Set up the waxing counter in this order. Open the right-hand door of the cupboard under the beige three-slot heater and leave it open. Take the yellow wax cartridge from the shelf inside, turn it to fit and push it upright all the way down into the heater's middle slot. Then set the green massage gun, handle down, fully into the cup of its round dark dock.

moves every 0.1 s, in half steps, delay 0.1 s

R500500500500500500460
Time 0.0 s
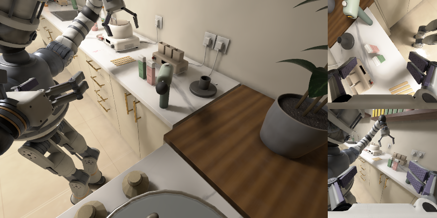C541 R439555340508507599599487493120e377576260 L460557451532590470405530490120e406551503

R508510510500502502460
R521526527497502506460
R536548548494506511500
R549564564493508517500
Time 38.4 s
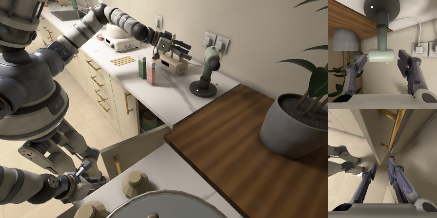C541 R448655319527587542584500446031e405546279 L535572436594534497504499600080e429545481

hold
hold
hold
hold
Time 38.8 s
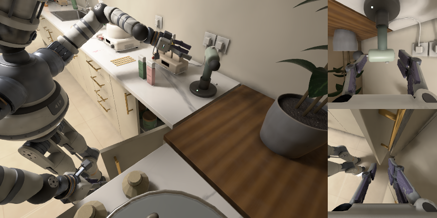C541 R448655319527587542584500446031e405546279 L534572436594534497504499600080e429545481

hold
hold
hold
hold
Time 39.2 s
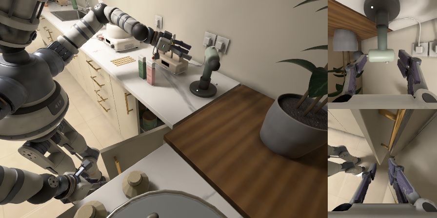C541 R448655319527587542584500446031e405546279 L535572436594534497504499600080e429545481

hold
hold
hold
hold
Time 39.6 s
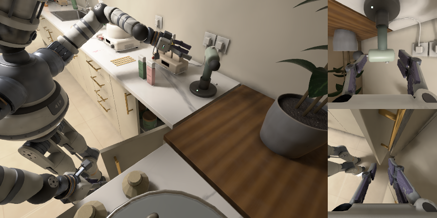C541 R448655319527587542584500446031e405546279 L535572436594534497504499600080e429545481

hold
hold
hold
hold
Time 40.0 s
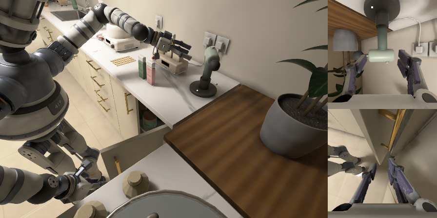C541 R448655319527587542584500446031e405546279 L535572436594534497504499600080e429545481

done
